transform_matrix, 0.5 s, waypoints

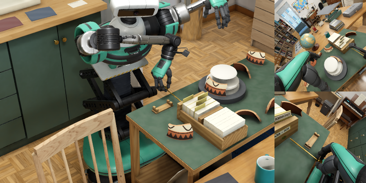R 410 15 44, 8 20 -98, 14 -97 -18, 10, tips 16 35 123, 24 59 125, 6 61 125, -10 43 56, -22 42 51. L 427 252 323, 0 0 -100, -100 8 0, 96, tips 15 12 123, 21 -106 124, 4 -106 125, -13 -107 122, -28 -104 102. Base. Camera 1819 -1005 1235, -70 43 -57, 53 85 -2
right matrix: 0.986 0.144 0.078 0.410 0.127 -0.972 0.197 0.015 0.105 -0.184 -0.977 0.044; gripper: 0.010; thumb: 0.016 0.035 0.123; index: 0.024 0.059 0.125; middle: 0.006 0.061 0.125; ring: -0.010 0.043 0.056; little: -0.022 0.042 0.051
left matrix: -0.083 -0.997 -0.004 0.427 -0.997 0.083 -0.001 0.252 0.002 0.004 -1.000 0.323; gripper: 0.096; thumb: 0.015 0.012 0.123; index: 0.021 -0.106 0.124; middle: 0.004 -0.106 0.125; ring: -0.013 -0.107 0.122; little: -0.028 -0.104 0.102
base: 0.000 0.000 0.000

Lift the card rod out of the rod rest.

right matrix: 0.987 0.141 0.083 0.416 0.122 -0.972 0.200 0.022 0.109 -0.187 -0.976 0.047; gripper: 0.000; thumb: 0.017 0.052 0.117; index: 0.021 0.049 0.121; middle: 0.006 0.054 0.122; ring: -0.011 0.043 0.056; little: -0.021 0.042 0.051
left matrix: -0.083 -0.997 -0.004 0.427 -0.997 0.083 -0.002 0.252 0.002 0.004 -1.000 0.323
